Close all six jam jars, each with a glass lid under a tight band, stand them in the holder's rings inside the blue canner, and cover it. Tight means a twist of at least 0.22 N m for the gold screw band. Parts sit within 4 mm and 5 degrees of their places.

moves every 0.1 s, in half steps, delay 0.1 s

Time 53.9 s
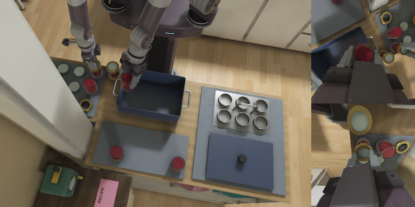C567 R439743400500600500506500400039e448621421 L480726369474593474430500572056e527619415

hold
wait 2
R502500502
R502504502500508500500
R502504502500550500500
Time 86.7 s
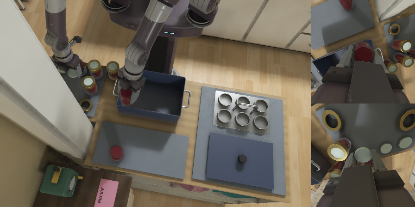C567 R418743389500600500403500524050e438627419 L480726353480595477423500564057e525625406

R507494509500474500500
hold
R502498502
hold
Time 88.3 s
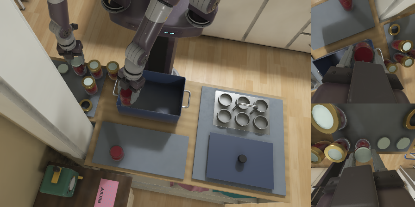C567 R418746404500600500400500498050e436625425 L480726353480595477423500564057e525625406

hold
R502500500
R502500500500500500516
hold
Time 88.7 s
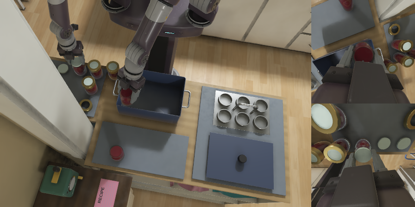C567 R419747404500600500400500498053e435626424 L480726353480595477423500564057e525625406

hold
R502498502
L497496510498502500500
L484494521
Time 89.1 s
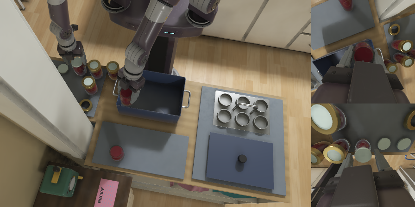C567 R419747404500600500400500498066e435626424 L480726353480595477424500564057e525625406

R502488502 L465494539500506500500
R500468500 L443492557500510502500
R488464477500502500500 L426492572500512502500
R471474437500506500500 L413490579500514500500
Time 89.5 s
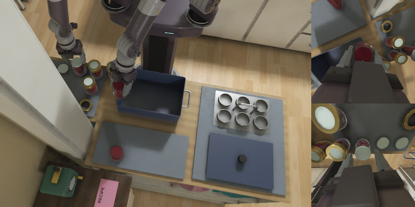C567 R417742402500600500400500499066e437623426 L468725365479595477428500569057e520625412

R454498408500510500503 L401490576502514500500
R440522399500512500500 L394492567502514502500
R426536405500510500500 L389492553500516502500
R410540420498510502500 L382490540500516502500
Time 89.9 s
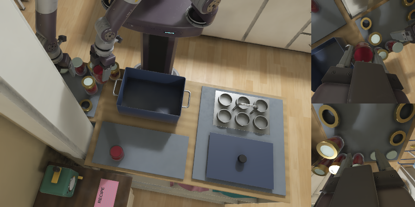C567 R407744384501600501400500505069e432630418 L448724378477595480434501575057e512627417

R399542437498512502503 L381500528500514502500
R392540453498512502500 L384520514500512502500
R397536463498510502500 L401548506500512504500
R410532474498508502500 L430578502500508504500
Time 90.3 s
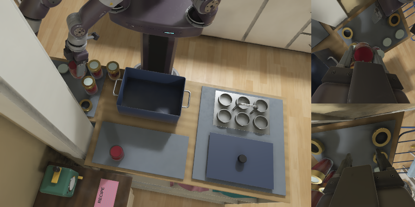C567 R384753371501600501401501514072e419647409 L423727383476595482442501582057e497640418

R429524484498506504500 L458590502500506504500
R452514492498506504500 L482582502
R476504498 L496560502
R492500501 L502540502
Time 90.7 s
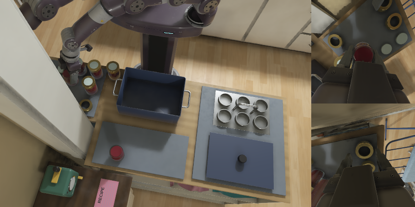C567 R370758367501600501402501518072e411661407 L414746384474595484445500584057e488659416

L504520500
L504506500
hold
hold
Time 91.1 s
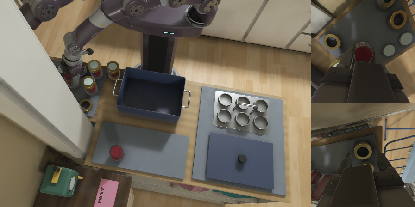C567 R369758367500600500402500518072e411662407 L414750384474595483445499584057e487663416

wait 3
R504496502
L506496502
hold
hold
L502494500
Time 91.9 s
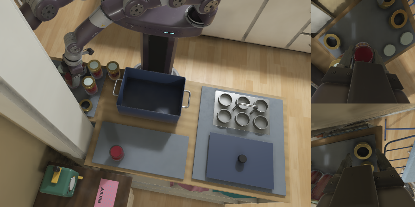C567 R369758367500600500402500518072e411662407 L415750384474595483445500584057e487663416

L502496502
L502510502
R504498502 L504524502
R504510502 L504528502
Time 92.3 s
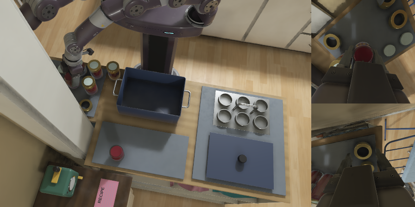C567 R369758367500600500402500518072e411662407 L414751384474595483445500584057e487664416

R504522502 L504524502
R504530504 L504516502
R502532502 L502506502
R502522502 L502500502
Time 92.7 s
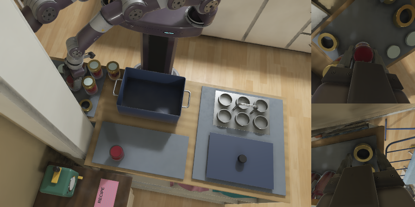C567 R369762367500600500402500518072e410665407 L414757384474595483445500584057e486668415

R504510502500500500478 L504500502500500500521
hold
hold
hold
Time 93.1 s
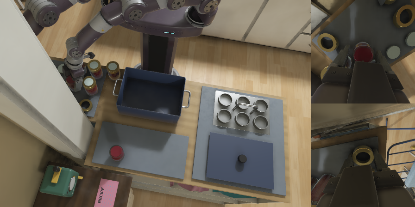C567 R369766368500600500402500518059e410668406 L414757384474595483445500584078e486669415

R502496502 L504498502
L504482502
R502492502 L504462502
R504476502 L508430497
